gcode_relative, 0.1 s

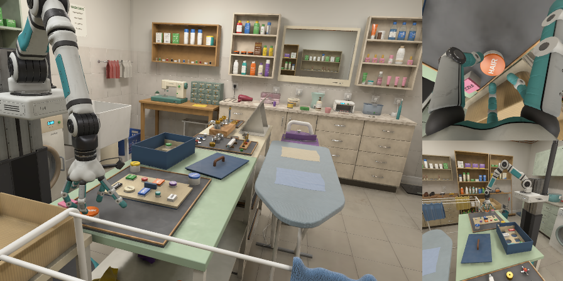R 509 -234 62, 0 0 -100, -18 -98 0, 63, tips 0 -40 147, 111 -36 131, 23 32 147, -23 32 146, -113 -37 129. Base. Camera 1086 -906 519, -27 92 -27, 95 30 7

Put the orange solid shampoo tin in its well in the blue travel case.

G91 G1 X0.4 Y-0.1 Z-6.0 A0.0 B0.0 C0.0 S63.2
